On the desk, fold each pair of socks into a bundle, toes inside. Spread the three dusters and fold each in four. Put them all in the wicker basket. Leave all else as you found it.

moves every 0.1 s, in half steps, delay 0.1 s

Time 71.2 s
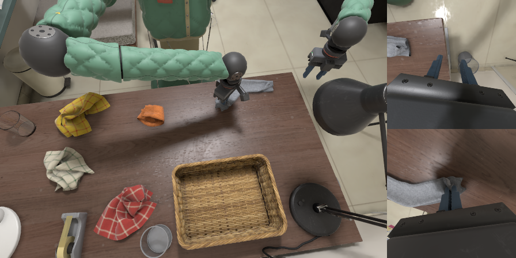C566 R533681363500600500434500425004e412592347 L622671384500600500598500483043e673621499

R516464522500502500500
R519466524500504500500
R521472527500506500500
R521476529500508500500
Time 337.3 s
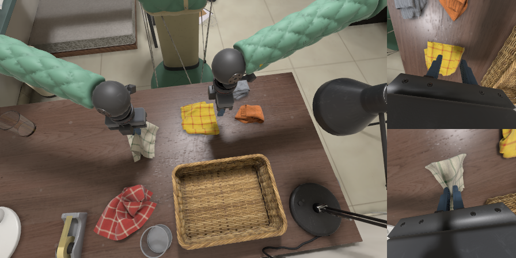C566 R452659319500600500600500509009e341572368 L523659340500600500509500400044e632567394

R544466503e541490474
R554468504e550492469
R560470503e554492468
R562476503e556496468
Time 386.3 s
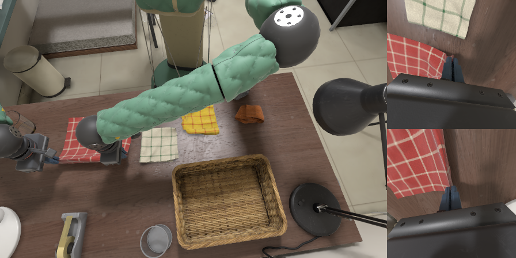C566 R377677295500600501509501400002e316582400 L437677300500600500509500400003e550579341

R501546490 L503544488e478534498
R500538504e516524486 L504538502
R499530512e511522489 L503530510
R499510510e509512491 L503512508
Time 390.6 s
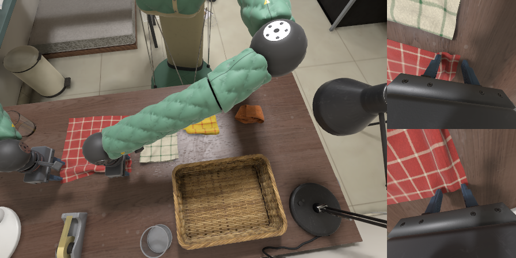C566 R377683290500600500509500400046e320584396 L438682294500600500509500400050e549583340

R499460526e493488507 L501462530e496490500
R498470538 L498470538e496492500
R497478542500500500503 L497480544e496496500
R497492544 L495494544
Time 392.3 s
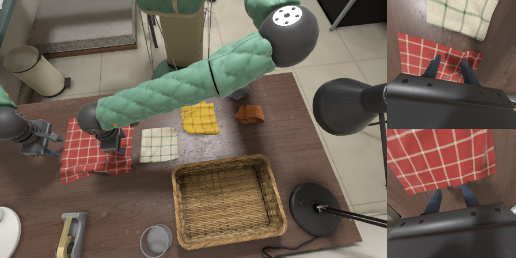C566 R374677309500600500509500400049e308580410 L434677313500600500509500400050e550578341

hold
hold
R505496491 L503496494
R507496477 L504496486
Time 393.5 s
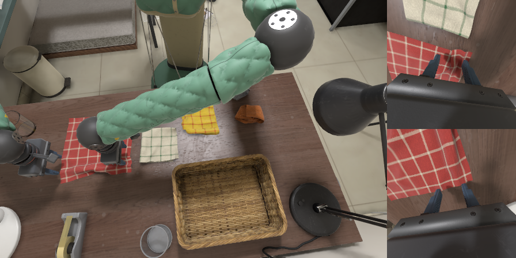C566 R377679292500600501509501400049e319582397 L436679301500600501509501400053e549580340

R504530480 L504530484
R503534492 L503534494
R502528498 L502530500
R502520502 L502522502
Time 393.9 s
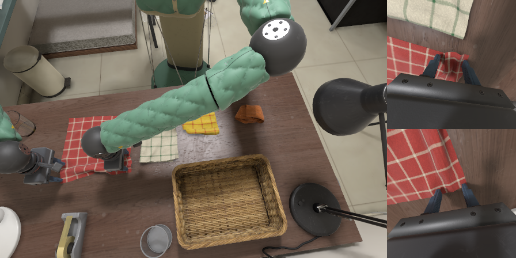C566 R377687288500600500509500400049e322586394 L436687299500600501509501400053e547585340

R502510502 L502510502
R502502502
L502500502498500500497
hold
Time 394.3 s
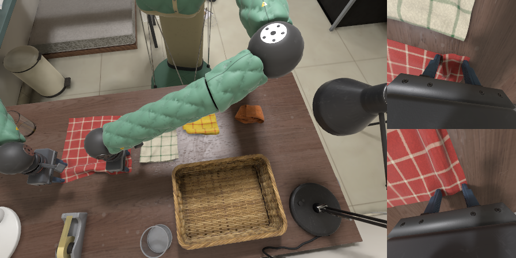C566 R378688289500600500509500400049e322587394 L436688299500600500509500400053e547586340

hold
hold
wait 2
R502498500500500500503 L502498500500500500505
R502498500500500500504 L500498498500500502510
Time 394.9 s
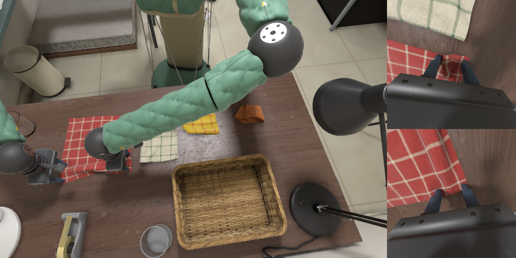C566 R378688288500600500509500400049e322587394 L436688299500600500509500400050e547586340

L500498496
R502498500 L503498494500500500508
L503498494
R500498500500502500503 L502498496500500500507
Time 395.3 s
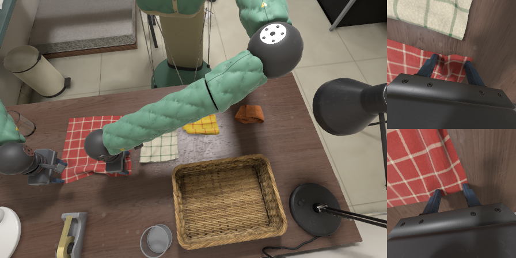C566 R378688288500600500509500400053e322587394 L436688298500600500509500400066e547586340

R500498498 L502498496
L503498494500500500506
L503498492
R502498500500500502504 L503498494500500500505
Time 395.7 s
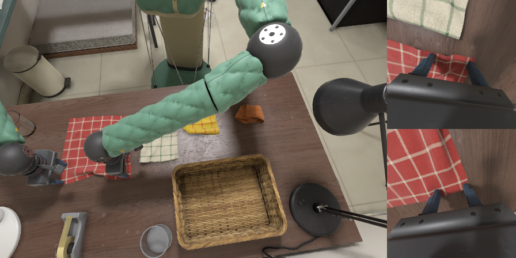C566 R378688288500600500508500400055e322587394 L436688296500600500509500400079e547587340

L503498494e482512498
R502498500 L502498496500500500503e486508496
R502498500 L502498496
hold
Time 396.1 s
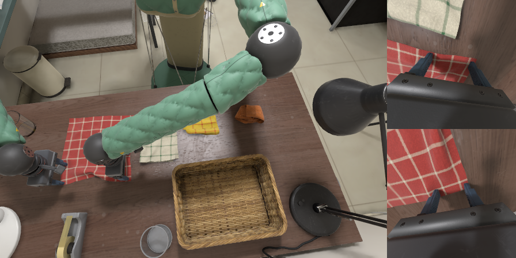C566 R378688287500600500508500400059e323587393 L436688295500600500509500400087e546586340

hold
L502498500
hold
hold
R502486502 L502486502
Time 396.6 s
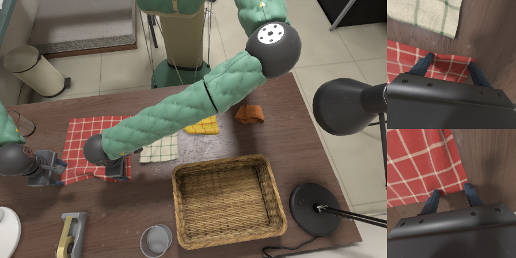C566 R378688287500600500508500400059e323587393 L436688294500600500509500400087e546586340

R502474502 L502474502500500500497
R500464502 L502466504
R499462510500500500497 L501464508500500500492
R497464526 L500464520
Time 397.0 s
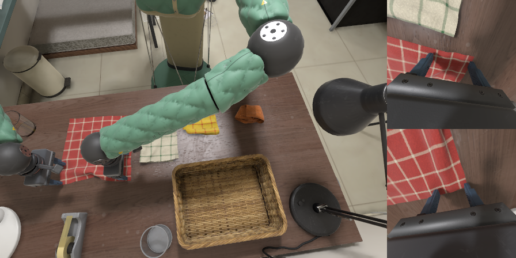C566 R377684287500600500508500400059e321585395 L436684295500600500509500400076e547583340

R495466542 L498468532498500502492e496486500
R492476551 L497476542e498492500
R492484555500500500496 L497484544500500500492e496500500
R494494554 L499494542
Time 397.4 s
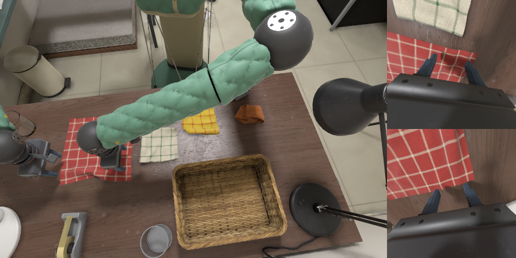C566 R376678296500600500508500400052e314581402 L436678302500600499508499400060e549579341

R497496548500500500497 L498496538502500500492
R497500548 L500500538
R497498546e486502517 L498500536500500500496
R497498540e491504511 L498500532
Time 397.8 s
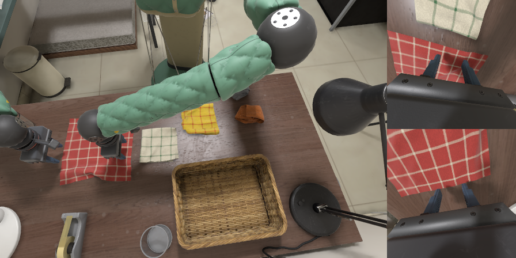C566 R375678306500600500508500400049e309580409 L435678310500600500509500400048e550578341

R499498530e495506506 L499500524
R500500516 L502500514
hold
hold
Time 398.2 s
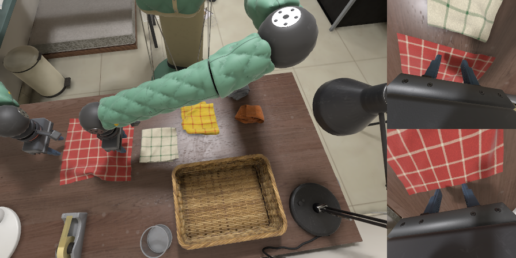C566 R374678311500600500508500400049e307580411 L435679314500600500508500400048e551578341

R502496502
hold
R504502504 L503502506
R506510503 L505510509500502500500
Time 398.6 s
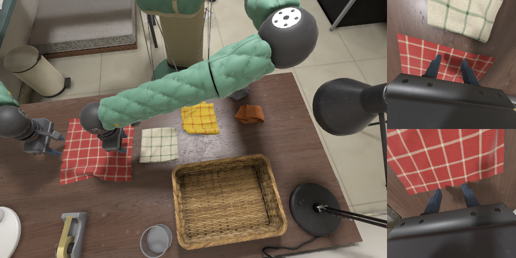C566 R374678312500600500508500400049e307580411 L435679314500600500508500400048e551579341

R506520503 L507520509500506500500e490516499
R506524503e514520483 L507524507500506500500e490520497
R504526502 L505524507500504500500e488530497
R502522500 L504524504e486528496
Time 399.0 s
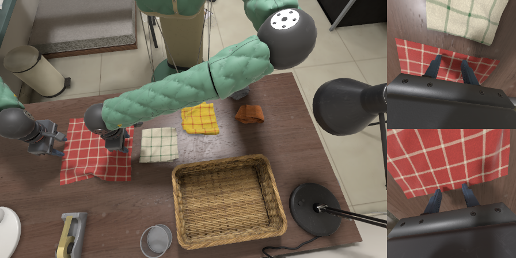C566 R375683312500600500508500400049e308582410 L436683315500600500505500400048e551580341

R502526504 L502526504e486528498
R502514502 L502516500
L502508500
R502498502500500500497
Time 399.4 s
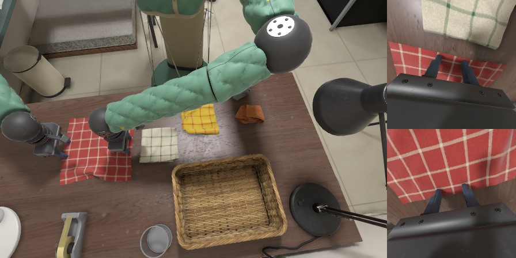C566 R375688312500600500508500400049e308585409 L436688315500600500505500400048e550583340

hold
R502498502500500500496
L502500502
R502498502500500500503
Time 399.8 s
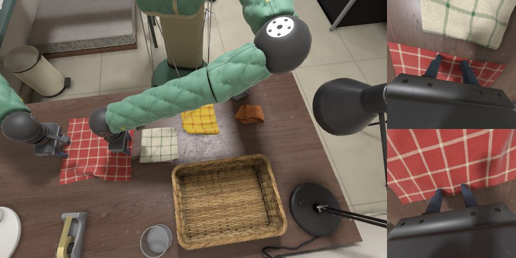C566 R375688312500600500508500400045e308585409 L436688315500600500505500400048e550583340

hold
hold
hold
R502498500500500500493 L502498502500500500493
hold
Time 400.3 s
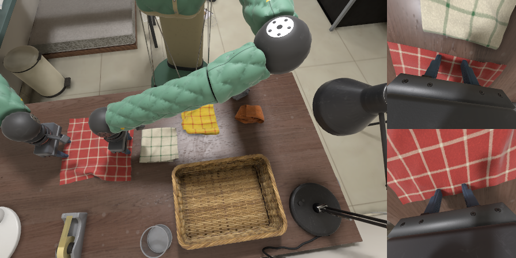C566 R375688312500600500508500400048e308585409 L436688315500600500505500400048e550583340

R502498502
hold
R502498502500500500494 L502500502500500500494
hold
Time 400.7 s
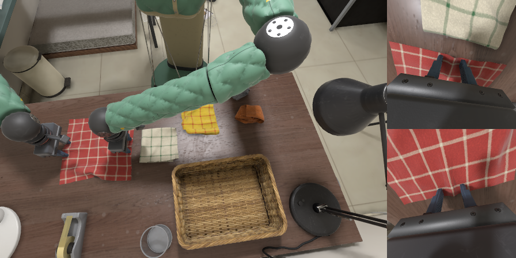C566 R375688312500600500509500400035e308585409 L436688315500600500505500400035e550583340

R502498502500500500494 L502498502500500502494
hold
hold
hold
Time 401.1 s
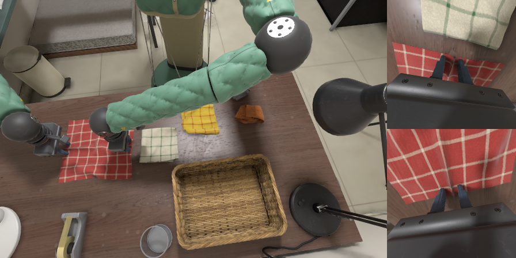C566 R375688312500600500509500400029e308585409 L436688316499600500505500400029e550583340

R502498502500500500494 L502500500500500500494
hold
hold
hold
R502498502500500502494 L502500502500500500494
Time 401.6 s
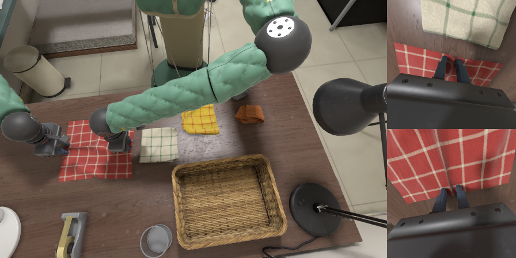C566 R375688312500600500509500400023e308585409 L436688315500600500505500400023e550583340

hold
R502498500500500500500
hold
R502498502500500500494 L502498500500500500494
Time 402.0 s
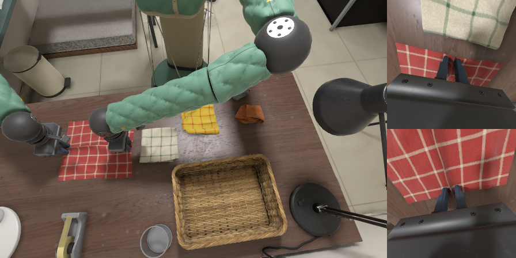C566 R375688312500600500509500400018e308585409 L436688315500600500505500400017e550583340

hold
hold
hold
R502498502500500500496 L502500502498500500497
L502500502498500500497
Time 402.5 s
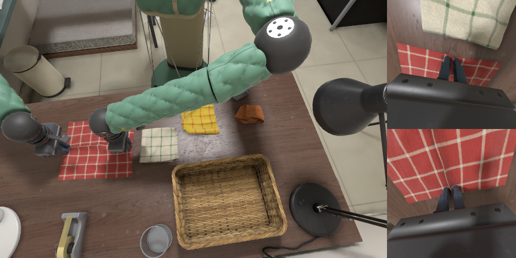C566 R375688312500600500509500400006e308585409 L436688315500600500505500400007e550583340

L502498502500500500497
hold
R502498502500500500495
hold
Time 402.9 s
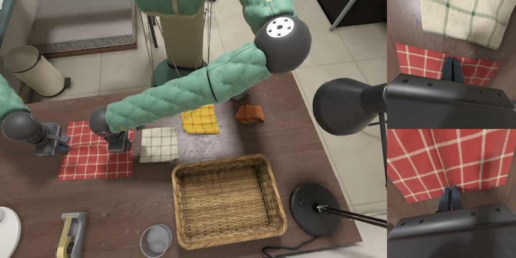C566 R375688312500600500509500400002e308585409 L436688315500600500505500400003e550583340

hold
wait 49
R502486502 L502486502
R500470502500502500500 L504472502
R500454500 L504456502
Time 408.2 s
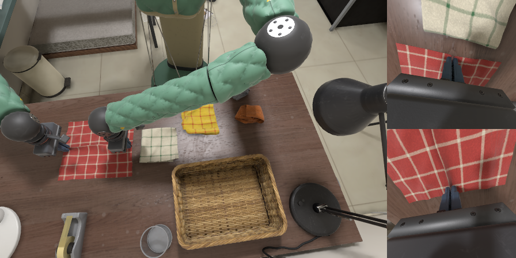C566 R375686312500600500508500400002e308584410 L436686315500600500505500400003e551582341

R502446500500502500500 L504446502500498500500e496484500
R502438498 L502438502e500474502
R502436498500502502500 L502436500500498500500e498476502
R501436494 L503438494500498500500e500482502
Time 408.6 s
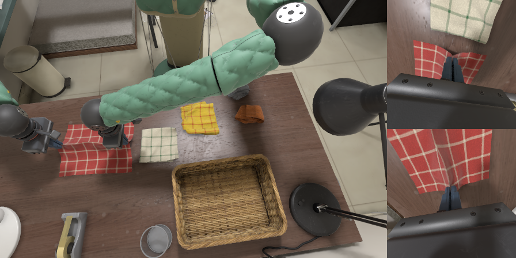C566 R375675312500600500507500400002e307579412 L436675316500600500506500400003e553575341

R502430484500500500500 L504432486e500478502
R504440480 L506442483500498500500e498484502
R505448476500498500500 L506448479
R506452466 L505450470500498500500
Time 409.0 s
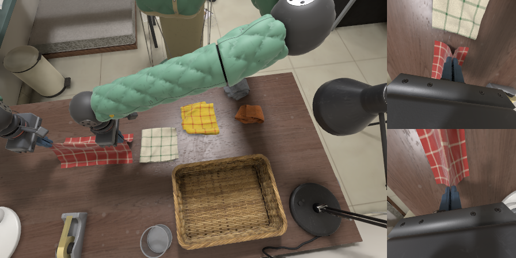C566 R375662307500600500507500400002e308574411 L437662312500600500507500400003e554569342

R507456458 L508456465
R507462455 L509464459
R509468453500498502500e539494456 L507468455500498500500e484502498
R509474459e537498458 L506476460e482502498
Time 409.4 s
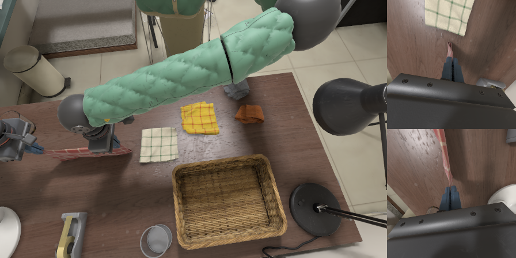C566 R376654298500600501508501400002e313571405 L438654303500600500508500400003e554567343

R508480467498498500500e532504463 L506482468
R504490482 L504490484
L502494496
hold
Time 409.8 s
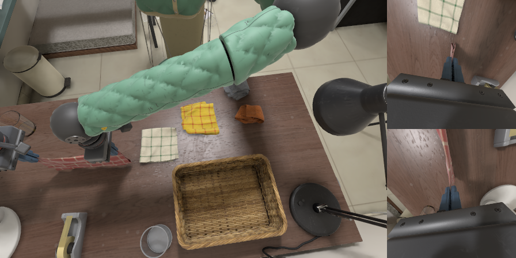C566 R377652293500600500509500400002e316570402 L438652298500600500509500400003e553566343

hold
hold
hold
R502498500
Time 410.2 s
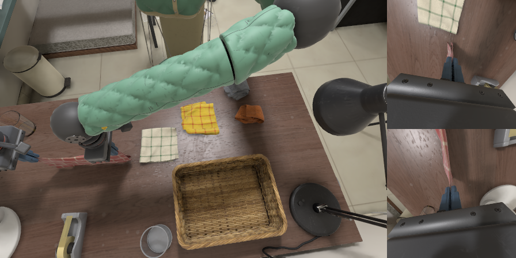C566 R377652293500600500509500400002e316570402 L438652298500600500509500400003e554566343

L504498500
hold
hold
hold
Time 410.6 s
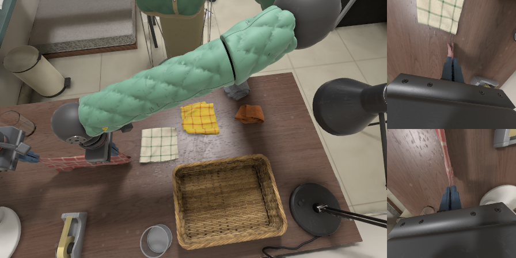C566 R377652292500600500509500400002e316570402 L439652298500600500509500400003e554566343

hold
hold
hold
L502498502
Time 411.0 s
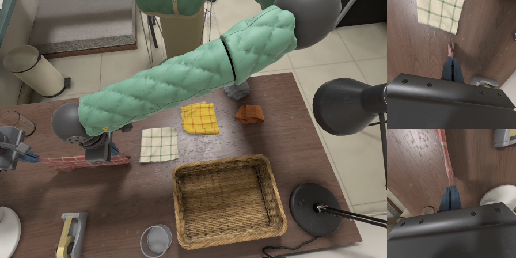C566 R377652292500600500509500400002e316570402 L439652298500600500509500400003e554566343

hold
hold
hold
hold
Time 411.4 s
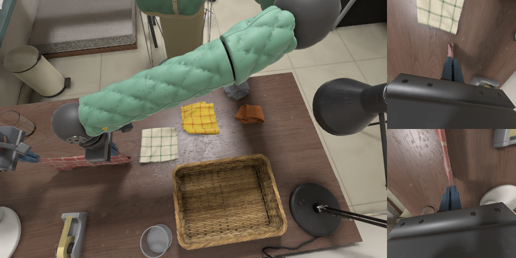C566 R377652292500600500509500400002e316570402 L439653298500600500509500400003e554566343

hold
hold
hold
hold
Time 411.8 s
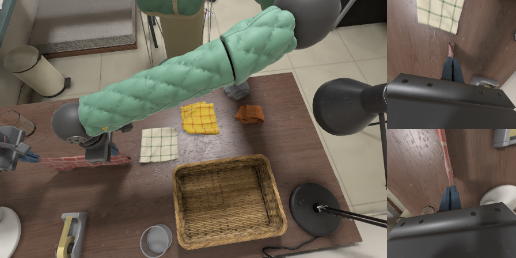C566 R377652292500600500509500400002e316570402 L439653298500600500509500400003e554566343

hold
R503506494496500500500 L503506492496500502500
R504516486492500499500 L504516486490500501500
R503526488488500499500 L503524488486500498500
R502526496484500500500 L500526498484500498500
R500524516480500500500 L500526516480500498500
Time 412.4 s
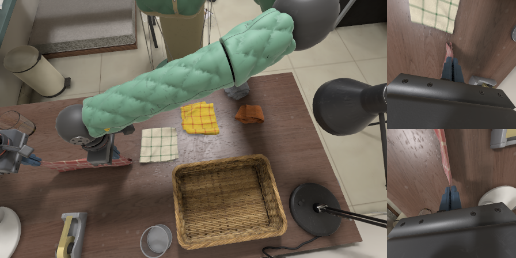C566 R377657290501600494509494401002e315573403 L439657296501600493509493401003e553567342

R498522534478500498500 L500524534478500500500e490498499
R497524542476500497500 L499522542478500500500
R499524540478500498500 L499522540478500498500
R500526538480500498500 L498526538478500498500
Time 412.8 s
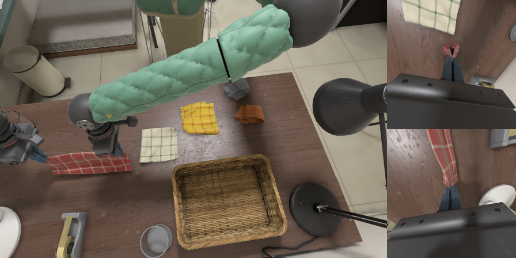C566 R377663297502597477509477403002e306576413 L438663302502597478508477403003e553564343

R500524534480500498500 L498526534480500498500
R498526534478500498500e476520532 L498526534480500498500
R498526536478500498500 L500526536480500500500
R500526538480500498500 L498526538480500500500
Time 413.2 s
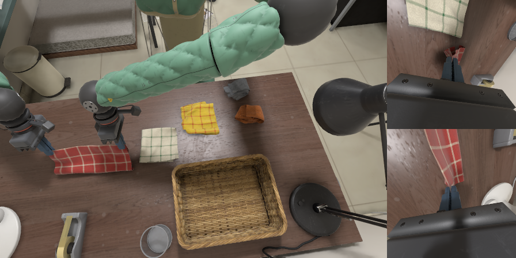C566 R376669304503593463508463407002e299579422 L437669309503593463508463407003e550564342

R500526536480500500500 L500528536480500498500e466512494
R498528534480500500500 L498528532480500498500e464514494
R500528532480500498500 L498528532480500498500e462520494
R500530532482500498500 L500532532482500498500e462524494
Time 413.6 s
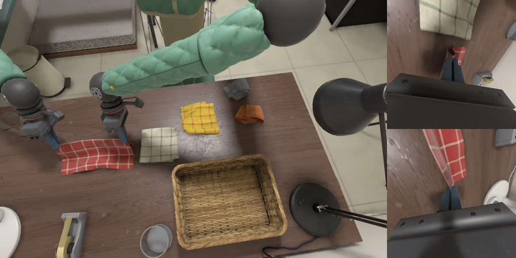C566 R375675311504587450508450414002e294586430 L437675316504586450507450414003e544566342

R501528530484500498500 L501530530484498498500
R501530528486500498500 L501532528486500498500
R499530526488500499500 L501530524488500499500
R500524520490500499500 L500524520492500499500
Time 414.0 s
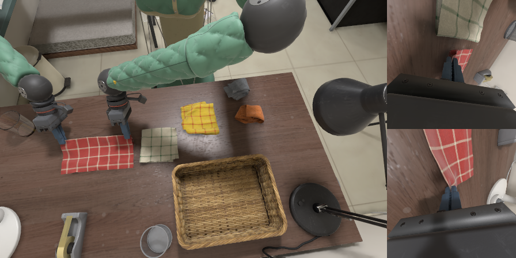C566 R375682317505580441507441420002e291592436 L437682322505580440507440420003e538570341

R502518516492500501500 L500518516494500499500
R501508508 L501510510496500502500
hold
hold
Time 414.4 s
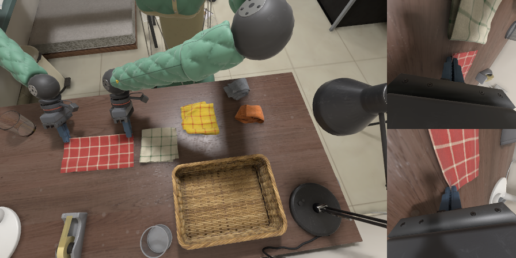C566 R375686319505578437507437423002e290595438 L436686325505578437507437423003e536573340

hold
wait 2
R500496502 L500496500
hold
hold
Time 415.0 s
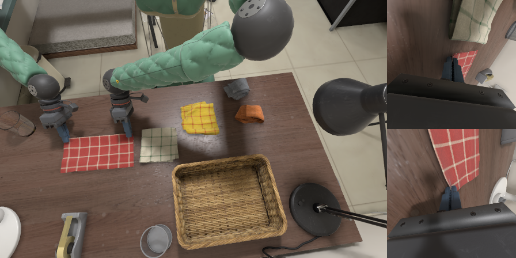C566 R374686320505578437507437422002e290595438 L436686325505578437507437423003e536572340

hold
R502496496500500500510 L502496496500500500505
R503494492500500500511 L503494492500500500511
R503492490e510496479 L503492490
R503492490500500500513 L503492490500500500510
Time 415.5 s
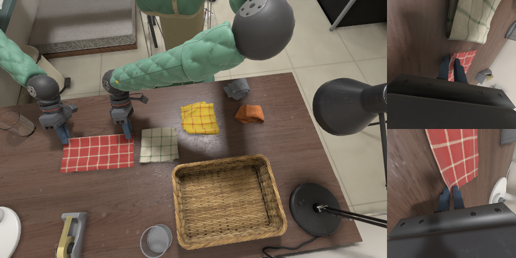C566 R374685318505578438507437422013e291594437 L436685323505578437507437422014e537572340

R503490492 L503490492
R502490496500500500507 L502490496500500500507
R502488502502500500500 L502490502502500500500
R503490510506500501500 L501490510506500501500
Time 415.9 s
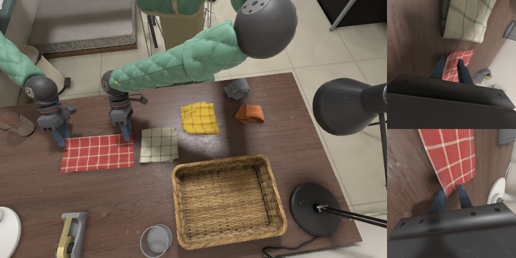C566 R374684317505578438507438422030e291593436 L436684322505578438507438422030e537571340

R501490528512500501500 L501490528512500501500e502498500
R499486540518500502500 L499488542518500502500
R498476536524500503500 L498478538524500503500
R499468524528500503500 L499468524526500503500
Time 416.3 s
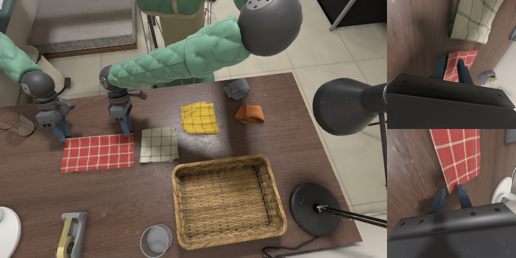C566 R374681323504585448507448415030e291589438 L436682329504585448508448415030e540569341

R500460514530498503500e513458471 L500460514528500503500e514500504
R501458510528498503504e514460469 L503458510528500501503e524486505
R505456507528492505500 L503456508528500503500
R508460505527486507508 L507458509528500503500
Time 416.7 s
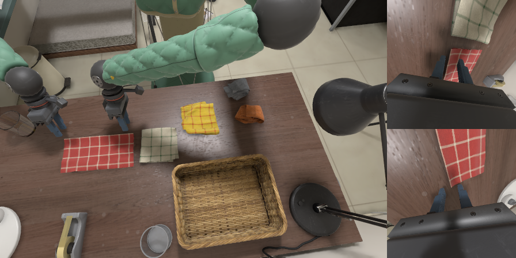C566 R374673325503594467511467406034e293580433 L436673331503594466508466406033e547565342

R510464499523482507500 L509460507526500503500
R512468497521484506500 L513464506522500502500
R511472495519486506500 L514470504518500502500
R511478495514490504500 L510476503514500502500
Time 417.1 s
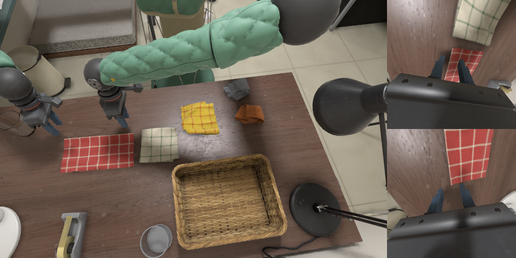C566 R376667325502598483523483404038e297575427 L438666332501598482509482402033e554564343

R506488497508494503500 L506486503508500501500
hold
R500496502500500500500 L502496502
R500496502
